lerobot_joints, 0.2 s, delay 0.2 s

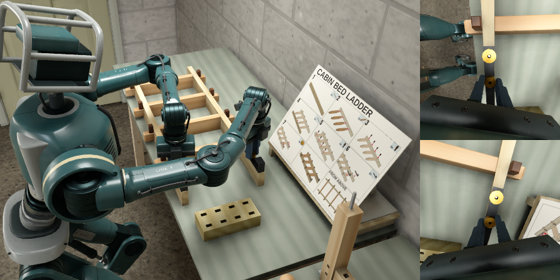R joints 87 4 -79 53 81 -97 -67, 576 -25 79, 0 0 -100, 91 42 0, 24. L joints 91 12 -87 112 92 -93 -5, 323 -24 78, 0 0 -100, 97 -26 0, 24. Torso joints 270. Base. Camera 66 -1011 964, 28 75 -60, 94 -35 0
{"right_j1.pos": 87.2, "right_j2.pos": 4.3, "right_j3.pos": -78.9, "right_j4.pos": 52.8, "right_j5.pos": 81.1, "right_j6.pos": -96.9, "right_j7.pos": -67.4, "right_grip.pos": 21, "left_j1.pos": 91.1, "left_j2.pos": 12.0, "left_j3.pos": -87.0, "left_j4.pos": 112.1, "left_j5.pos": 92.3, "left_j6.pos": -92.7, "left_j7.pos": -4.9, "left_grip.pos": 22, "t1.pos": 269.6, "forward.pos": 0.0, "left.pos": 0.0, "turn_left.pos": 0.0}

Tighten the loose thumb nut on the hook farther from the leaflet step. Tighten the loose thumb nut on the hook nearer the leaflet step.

{"right_j1.pos": 87.3, "right_j2.pos": 4.6, "right_j3.pos": -78.7, "right_j4.pos": 53.5, "right_j5.pos": 81.1, "right_j6.pos": -97.1, "right_j7.pos": -16.7, "right_grip.pos": 0, "left_j1.pos": 90.8, "left_j2.pos": 11.8, "left_j3.pos": -86.4, "left_j4.pos": 111.9, "left_j5.pos": 92.2, "left_j6.pos": -93.4, "left_j7.pos": -54.9, "left_grip.pos": 0, "t1.pos": 266.7, "forward.pos": 0.0, "left.pos": 0.0, "turn_left.pos": 0.0}
